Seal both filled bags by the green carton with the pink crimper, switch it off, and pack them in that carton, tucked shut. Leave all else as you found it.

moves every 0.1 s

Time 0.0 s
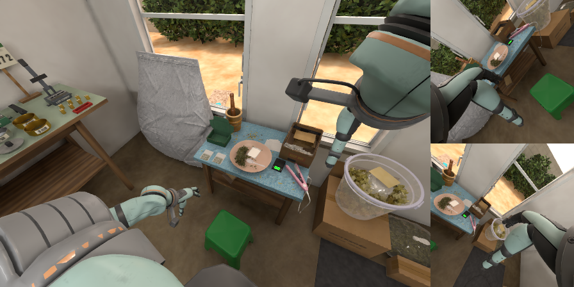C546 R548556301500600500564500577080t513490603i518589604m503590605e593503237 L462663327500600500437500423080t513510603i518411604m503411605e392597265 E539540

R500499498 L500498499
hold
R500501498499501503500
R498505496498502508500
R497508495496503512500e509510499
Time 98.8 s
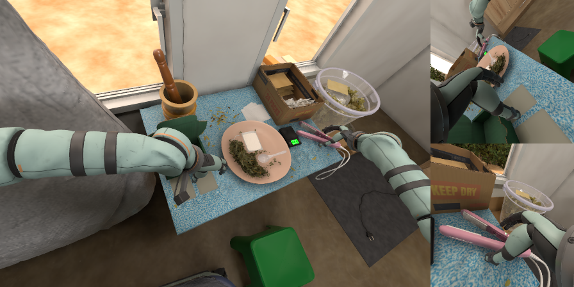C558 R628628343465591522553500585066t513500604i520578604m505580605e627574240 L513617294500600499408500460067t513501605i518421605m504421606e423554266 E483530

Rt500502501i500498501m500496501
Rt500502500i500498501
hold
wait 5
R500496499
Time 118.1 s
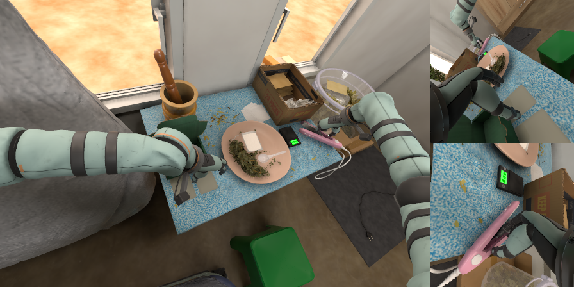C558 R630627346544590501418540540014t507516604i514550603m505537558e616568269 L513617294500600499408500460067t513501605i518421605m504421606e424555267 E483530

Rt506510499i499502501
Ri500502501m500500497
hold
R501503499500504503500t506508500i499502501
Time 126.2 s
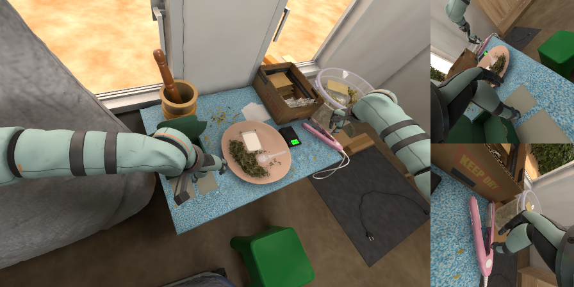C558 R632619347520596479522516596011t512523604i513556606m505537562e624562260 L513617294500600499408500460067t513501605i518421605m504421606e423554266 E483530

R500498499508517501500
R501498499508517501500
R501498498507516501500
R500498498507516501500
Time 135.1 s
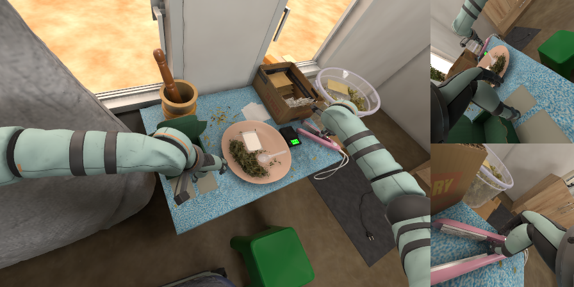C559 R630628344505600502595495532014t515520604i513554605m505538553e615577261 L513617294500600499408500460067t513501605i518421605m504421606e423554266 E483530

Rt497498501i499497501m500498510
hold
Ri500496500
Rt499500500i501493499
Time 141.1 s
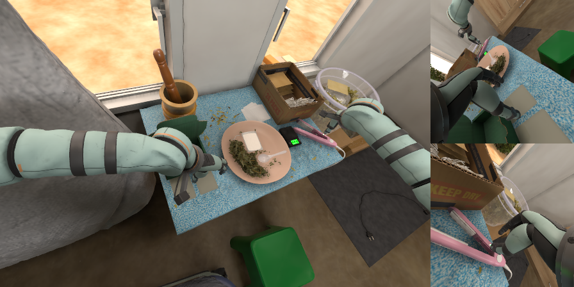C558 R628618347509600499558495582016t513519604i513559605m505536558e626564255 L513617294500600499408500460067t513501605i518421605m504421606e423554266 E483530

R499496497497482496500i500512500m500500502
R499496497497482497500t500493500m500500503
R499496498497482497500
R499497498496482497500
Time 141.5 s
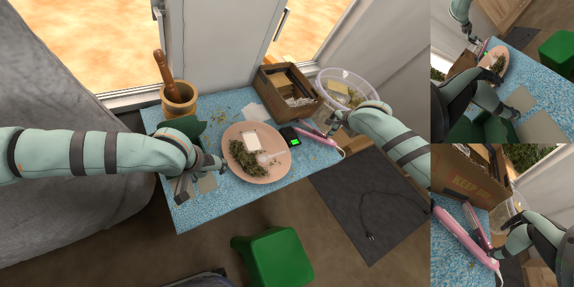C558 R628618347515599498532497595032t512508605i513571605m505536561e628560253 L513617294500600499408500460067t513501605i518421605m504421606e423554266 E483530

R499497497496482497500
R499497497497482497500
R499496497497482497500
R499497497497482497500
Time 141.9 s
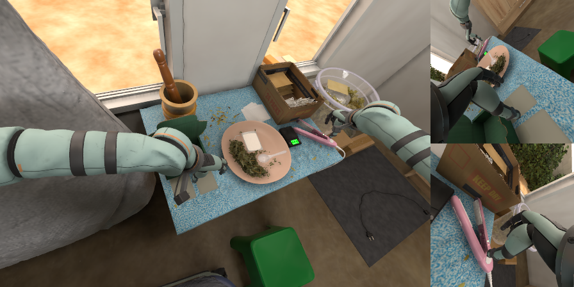C558 R627617346520598497505502600033t512508605i513571605m505536562e629556252 L513617294500600499408500460067t513501605i518421605m504421606e423554266 E483530

R499497497497481496500
R499497497496481496500
R499498497496482497500
R499497497497482497500
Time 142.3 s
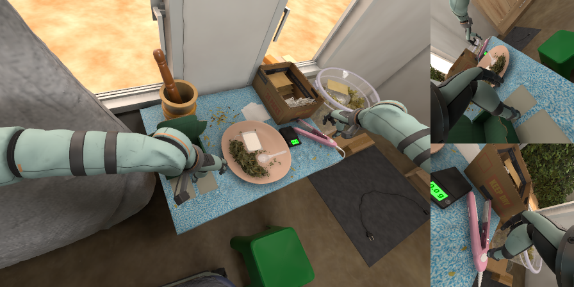C558 R627617345526597499476508597033t512508605i513571605m505536562e630554253 L513617294500600499408500460067t513501605i518421605m504421606e423554266 E483530

R499497497497482496500
R499497497497482496500
R499497497496482497500
R499498497496482497500
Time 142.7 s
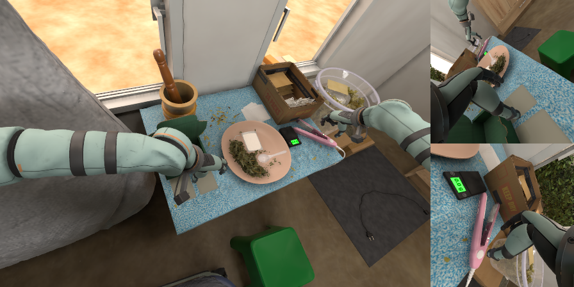C558 R627617345531595502451514586033t512508605i513571605m505536562e629555253 L513617294500600499408500460067t513501605i518421605m504421606e423554266 E483530

R499498497497481496500
R499497496497481496500
R499497496497482497500
R499497497497482497500
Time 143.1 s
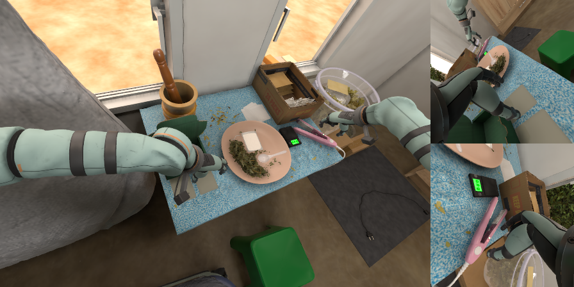C558 R627617344534594507430521568033t512508605i513571605m505536562e628557255 L513617294500600499408500460067t513501605i518421605m504421606e423554266 E483530

R499497497496482496500
R499497497497483496500
R500497497498490498500
R500498498499497499500
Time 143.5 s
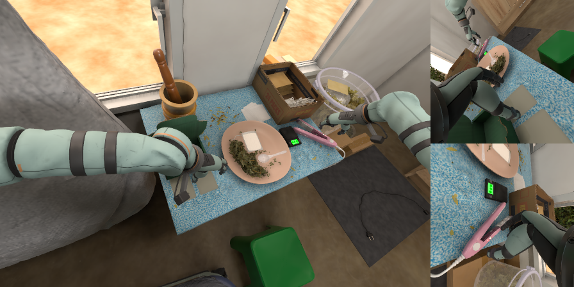C559 R627616343537592511417527549033t512508605i513571605m505536562e626558258 L513617294500600499408500460067t513501605i518421605m504421606e423554266 E483530

hold
hold
R499508498
R500518498501500501500
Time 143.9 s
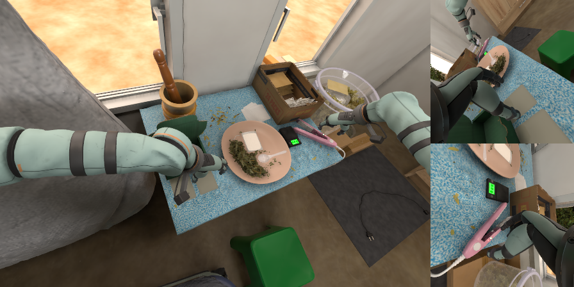C558 R627618343537592511417528548033t512508605i513571605m505536562e626559258 L513617294500600499408500460067t513501605i518421605m504421606e423554266 E483530

R500517499
R499512499500501500500
R499508498500504500500
R499506498501506501500
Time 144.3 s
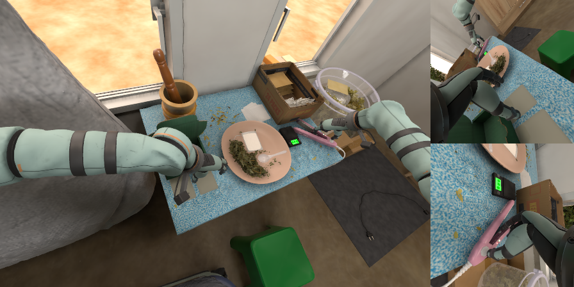C559 R627625343536593510418527551033t512508605i513571605m505536562e624563258 L513617294500600499408500460067t513501605i518421605m504421606e423554266 E483530

R499505499501508501500
R500506499501509501500
R500505499501509501500t503502500
R501504499501509501500
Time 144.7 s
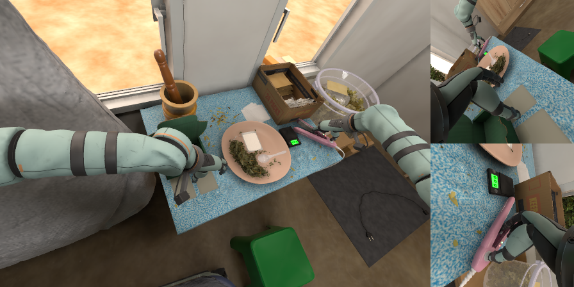C558 R627627344537593507425525561037t507504604i513571605m505536562e625564258 L513617294500600499408500460067t513501605i518421605m504421606e424554267 E483530

Rt507505500
R502503498500502501500t506506501i500495500
Rt506512501i500490500m500500498
Rt506516500i500486499m500500497
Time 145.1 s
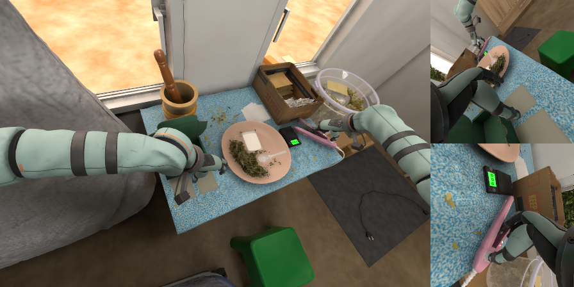C558 R627627344537593505428526564035t507504604i513568606m505536561e625564258 L514617294500600499408500460067t513501605i518421605m504421606e424554267 E483530

R501503499t506513500i500491499
R501503500501504501500t506510500i500495499m500500497
R501503500501506502500t507509501i500501500
R501503500501504502500t507507501i499504500m500500498
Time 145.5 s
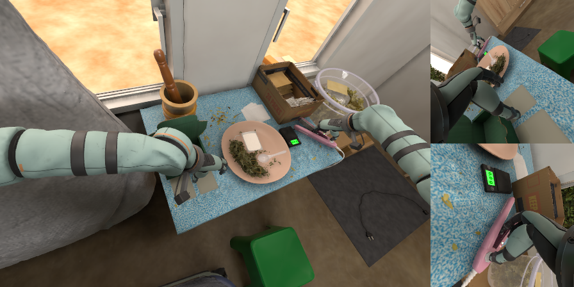C558 R627627344537593503431525568032t506505604i514563605m505536558e625564258 L514617294500600499408500460067t513501605i518421605m504421606e424554267 E483530

R500503499t507506501i499505500m500501499
Rt507505501i499504500m500501500
Ri500503500m500500502
Rt508504501i500504500m500500505
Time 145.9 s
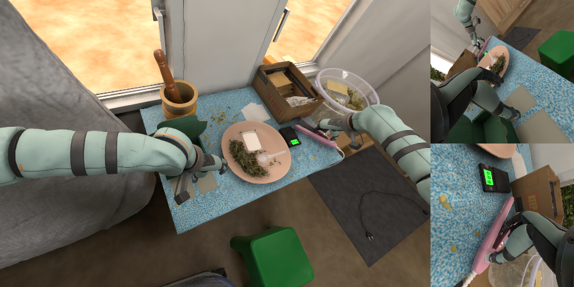C558 R627627345537593503432525568035t506504604i513568605m505537557e625563258 L514617294500600499408500460067t513501605i518421605m504421606e424554267 E483530

Rt509504501
Rt511505501m500500503
Rt512506501
Rt512507500m500500501
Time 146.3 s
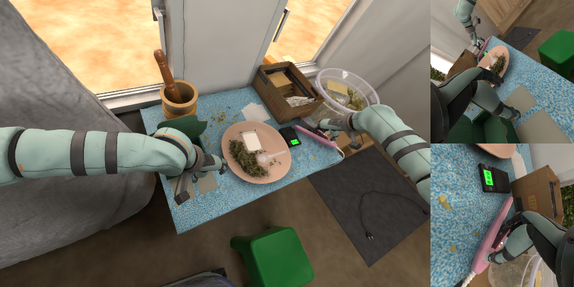C558 R627627345537593503432525568037t507504604i513571605m505537562e625563258 L514617294500600499408500460067t513501605i518421605m504421606e424554267 E483530

Rt513508500
R501503498500500501500t513509500
R501501497500497500500t514510501
R501498497499493499500t514510500
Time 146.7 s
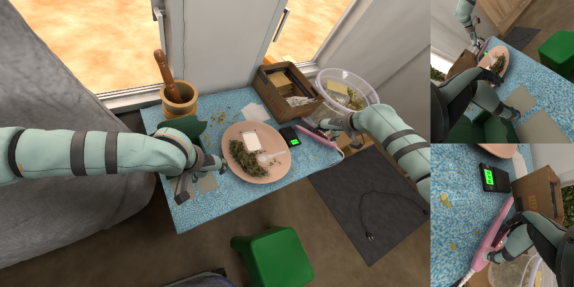C558 R627627345538593503431526568037t510504604i513571605m505537562e625563258 L514617294500600499408500460067t513501605i518421605m504421606e424554267 E483530

R501496498499492498500t512510500
R500495499500492498500t504507500i500497500
R498496500500493496500t497504500i500495500
R497497501500494494500t495511499i501487499m500500498
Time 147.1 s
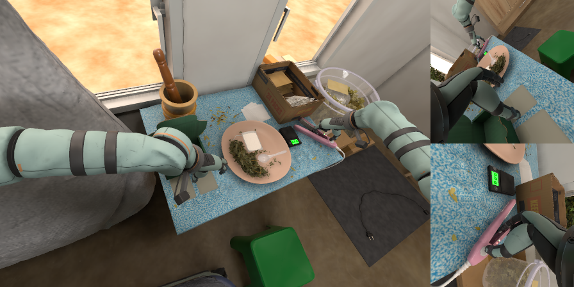C559 R627625344542591507424531557028t518512604i513569605m505537562e624562259 L513617294500600499408500460067t513501605i518421605m504421606e423554266 E483530

R497497501500494493500t496517497i501481497m500500497
R497498501501495493500t497497500i500502500m500500501
R498498500501497496500i499510501m500500502
R499498499i499511502
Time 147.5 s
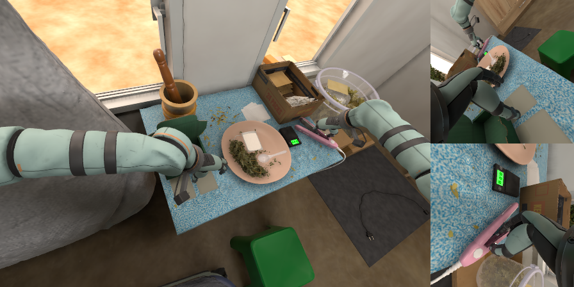C559 R627625345549586510423537552022t513516604i513564605m505537562e624562259 L513617294500600499408500460067t513501605i518421605m504421606e423554266 E483530

hold
hold
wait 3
R500499498
hold
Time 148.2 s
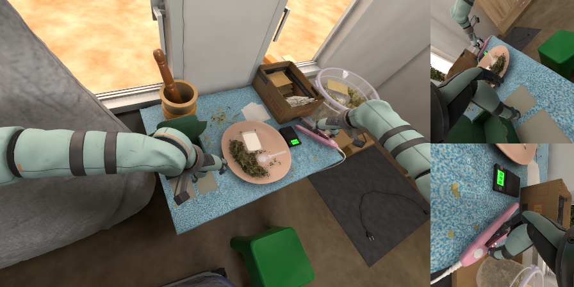C559 R627626345549587510423537552029t513511604i513568606m505537563e624562259 L513617294500600499408500460067t513501605i518421605m504421606e423554266 E483530

hold
hold
R501499497501502500500t500502500i500499499
R502500495503504500500t500509500i501492499m500500499
R501501495508505499500t500502501i500498500m500499500
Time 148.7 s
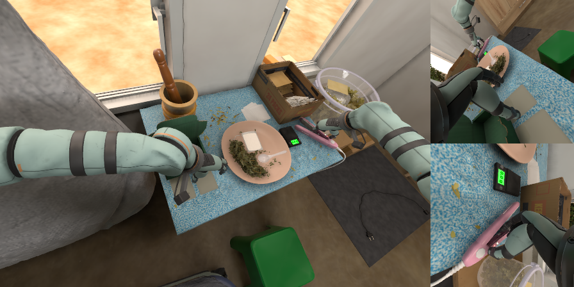C559 R627626344549586510425536555025t513513604i513565605m505537562e625562258 L513617294500600499408500460067t513501605i518421605m504421606e423554266 E483530

R499503497512506497500t500508499i500493499m500500499
R499505497514506496500t501499500i500501500m500500501
R498507497515506496500i500502500
R498506498510504498500
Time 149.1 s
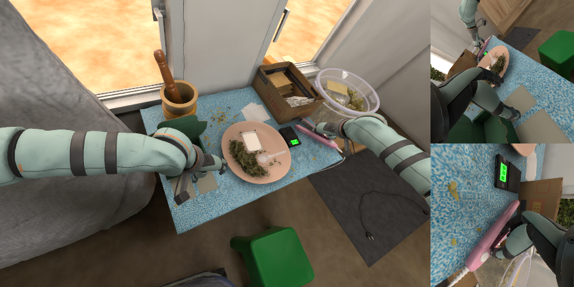C558 R627627345556580523432528568024t507512604i513563605m505537563e629563251 L513617294500600499408500460067t513501605i518421605m504421606e424554267 E483530

Rt507501501
R501504499500500500500t510503501i500503501m500500499
Rt511504501
Rt512505500
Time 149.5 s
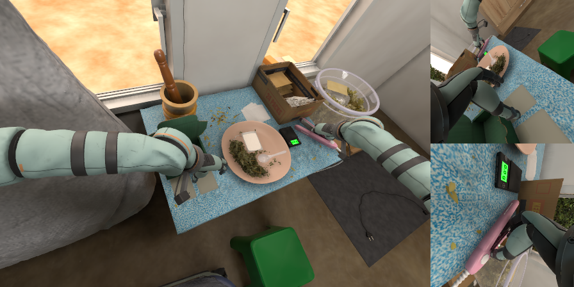C558 R627627345557578524433527569027t507511604i513565606m505537562e629563251 L514617295500600499408500460067t513501605i518421605m504421606e424554267 E483530

Rt509505501i499499500
R502504498500500500500t507506500i500494499
R502504497500501499500t507515499i501485497m500500498
R503504497500501498500t507527494i503474492m500500497
R503503497498501498500t508534491i504470489
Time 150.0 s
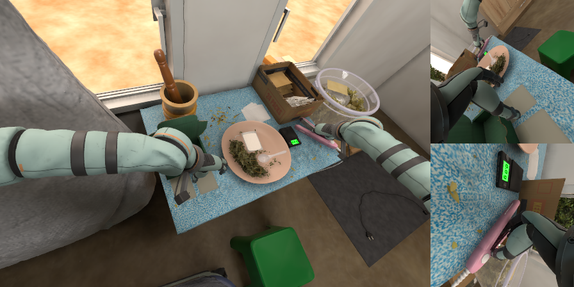C558 R627627345559577524434529570022t506513604i513558605m505537561e629563251 L514617294500600499408500460067t513501605i518421605m504421606e424554267 E483530

R503503497497502499500i504476490m500500497
R503503497496502499500t510520494i502485493
Rt510509498i500494498m500500497
Rt509503501i498510506
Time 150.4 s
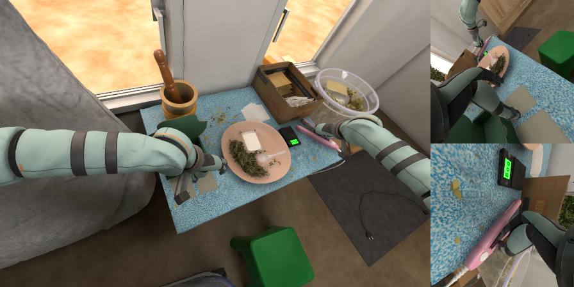C558 R628627344562576519437533570000t504532600i516536597m505537557e628563252 L513617295500600499408500460067t513501605i518421605m504421606e424554267 E483530

Rt509499502i498513506m500500497
Rt509496503i498512505
Rt509495503i499509503
Rt509495502i499509502m500501500
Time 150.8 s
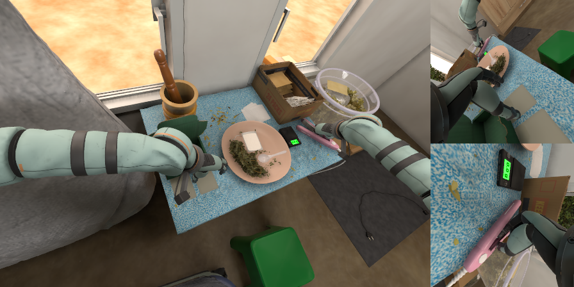C558 R628627344561576520436533570000t504529602i514546603m506537554e628563252 L514617294500600499408500460067t513501605i518421605m504421606e424554267 E483530

R501502498t509500501i499501501m500500502
R499494497t509511498i501491498
R498483497499501501500t510522492i503481492m500500501
R496472497496502505500t508525489i504479488m500501499
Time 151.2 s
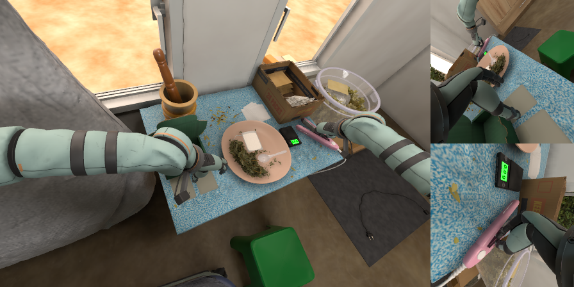C559 R627624343561577518437534570000t510534601i515540601m506537556e629559251 L513617294500600499408500460067t513501605i518421605m504421606e423554266 E483530

R494468497493504508500t505518492i503484492m500500498
R496473498491505510500t506514494i502489494m500500498
R499479499489506512500t505493504i498511505m500499507
R500482500488506513500t504490505i497515506m500501506
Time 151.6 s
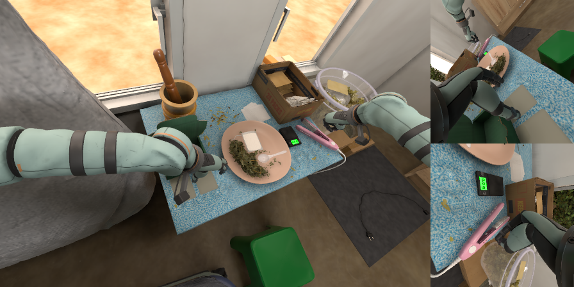C558 R625614342552586506436533570000t508538600i516536600m506537554e629552255 L513617294500600499408500460067t513501605i518421605m504421606e423554266 E483530

R500484500489506512500t505491504m500500505
R499490499494503507500m500500502
R499496498i500502500
Rm500500502
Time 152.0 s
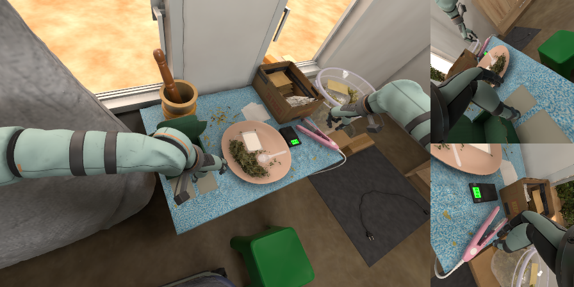C559 R625610342539592492436533569002t513528604i513550606m506537561e627551259 L513617294500600499408500460067t513501605i518421605m504421606e423554266 E483530

hold
R499498499
hold
R501498498
R501498498500500501500
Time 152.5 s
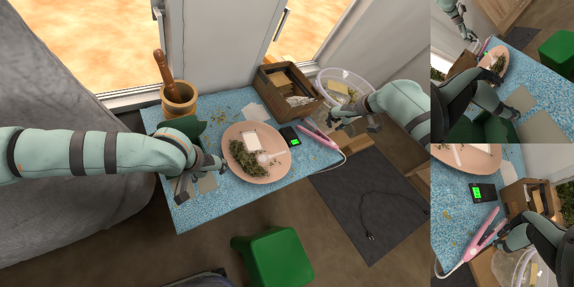C559 R625610342539592492436533569003t513528604i513551605m506537563e627551259 L513617294500600499408500460067t513501605i518421605m504421606e423554266 E483530

hold
R500498498
hold
hold
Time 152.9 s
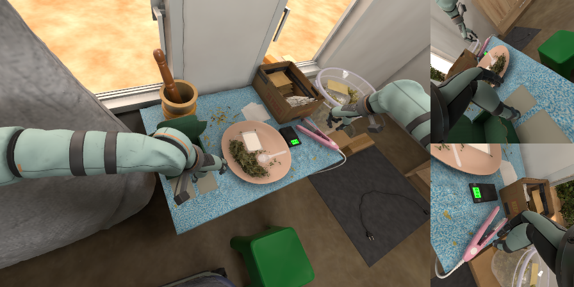C559 R625610342538592492436533569003t513528604i513551605m506537563e627551259 L513617294500600499408500460067t513501605i518421605m504421606e423554266 E483530

L498516502501499500500
L496531506
L497528504
L499517500501500500500
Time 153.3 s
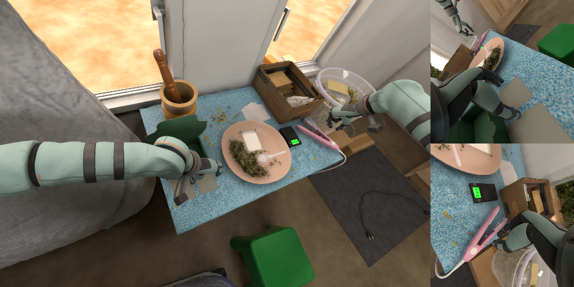C559 R625610342538592492436533569003t513528604i513551605m506537563e627551258 L512628296500600499408500460067t513500605i518421605m504421606e424561264 E483530

L500507499
L500501499
hold
Lt500499500i500504501m500502500
Lt500496500i500506501m500505500
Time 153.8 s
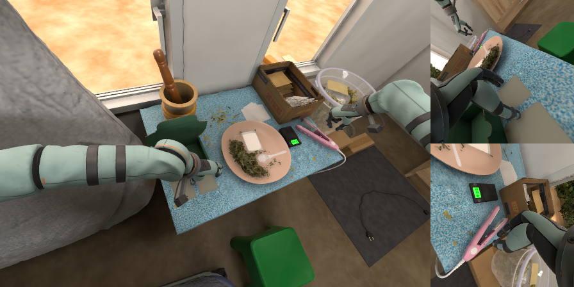C558 R625610342538592492436533569003t513528604i513551605m506537563e627551259 L512629296500600500408500460066t513500605i518422605m504421605e425562264 E483530

Li500505500
Lt500497500
Lt500497500i500503500m500505500
Lt500496500i500505500m500505500
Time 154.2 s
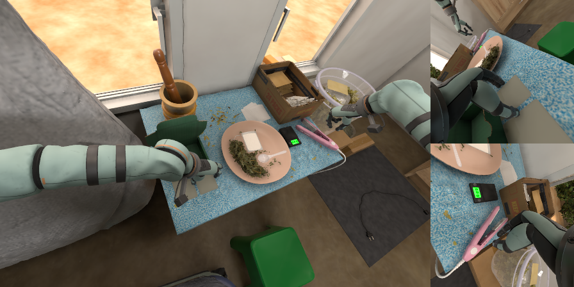C558 R625610342538592492436533569003t513528604i513551605m506537563e627551259 L512629296500600500408500460058t513497605i517427605m504424605e425562264 E483530

Lm500505500
Lt500496500i500504500m500505500
Lt500496500i500505500m500505500
Lt500496500i500505500m500505500
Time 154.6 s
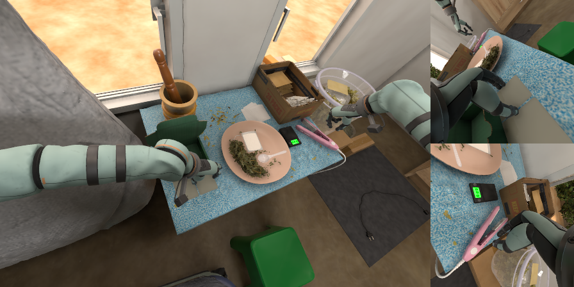C558 R625610342538592492436533569003t513528604i513551605m506537563e627551259 L512629296500600500409500460050t513494605i517432606m504430605e425562264 E483530

Lt500496500i500505500m500505500
Lt500496500i500505500m500505500
Lt500496500i500506500m500505500
Lt500496500m500505500
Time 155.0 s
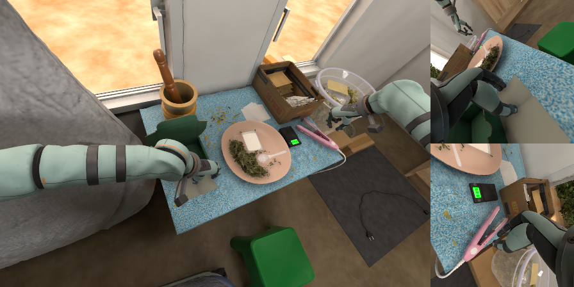C558 R625610342538592492436533569003t513528604i513551605m506537563e627551259 L513629296500600500409500460043t513491605i517436606m504435605e425562264 E483530

Lt500496500i500506500m500505500
Lt500495500i500506500m500505500
Lt500495500i500506500m500505500
Lt500495500i500507500m500505500
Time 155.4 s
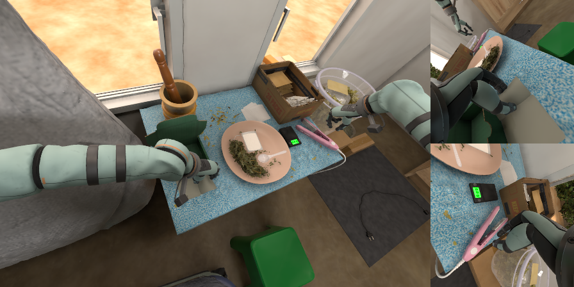C558 R625610342538592492436533569003t513528604i513551605m506537563e627551259 L513629296500600500409500460033t513487605i517441606m504441605e425562264 E483530

Lt500495500i500507500m500505500
Lt500494500i500508499m499505500
Lt500494500i500509499m499505500
Lt500494500i500508499m500505500
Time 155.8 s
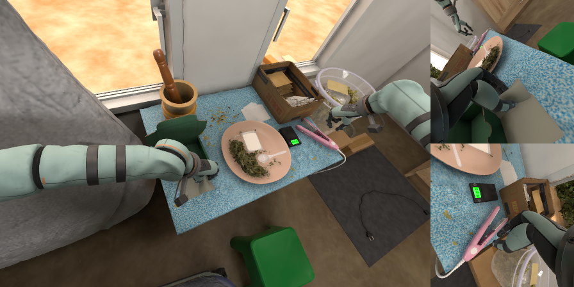C558 R625610342538592492436533569003t513528604i513551605m506537563e627551259 L513629296500600500409500460020t513481605i517449606m503447605e425562264 E483530

Lt500494500i500506500m500506500
Lt500493500i500506500m500506500
Lt500492500i500506500m500506500
Lt500491499i500507498m500506499
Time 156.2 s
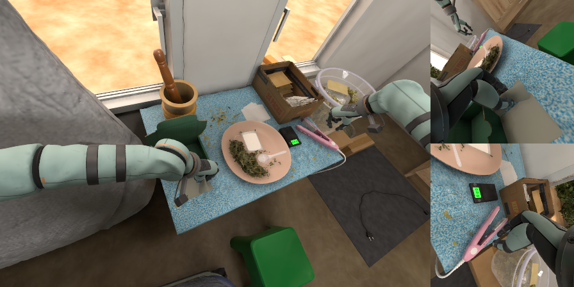C558 R625610342538592492436533569003t513528604i513551605m506537563e627551259 L512629296500600500409500460009t513477605i517456606m503454606e425562264 E483530

Lt500491499i500506498m500506499
Lt500491499m500506500
Lt500492499
Lt500490499
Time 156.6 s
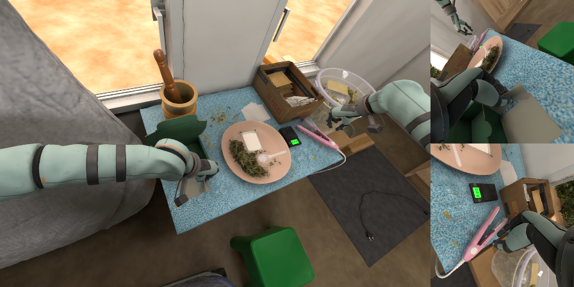C558 R625610342538592492436533569003t513528604i513551605m506537563e627551259 L512629296500600500409500460000t513473606i518461604m503461606e425562265 E483530

Lt500491498i500502499m500502499
Lt501487496i499505498m501504498
Lt501483494i499508496m501505497
hold
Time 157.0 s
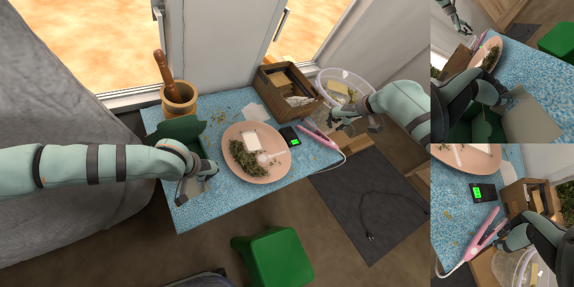C558 R625610342538592492436533569003t513528604i513551605m506537563e627551259 L512629296500600500409500460000t513472606i518461605m504462606e425562265 E483530

hold
hold
hold
Li497508497
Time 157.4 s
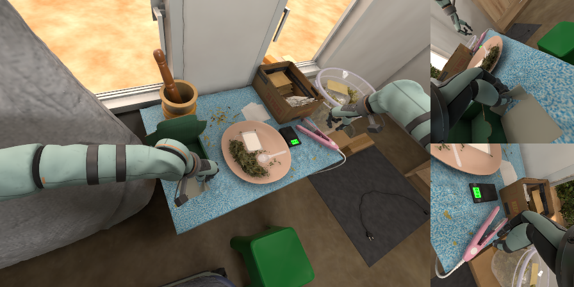C558 R625610342538592492436533569003t513528604i513551605m506537563e627551259 L512629296500600500409500460000t513471605i519461604m504462605e425562264 E483530

hold
hold
L499499499
L499490499
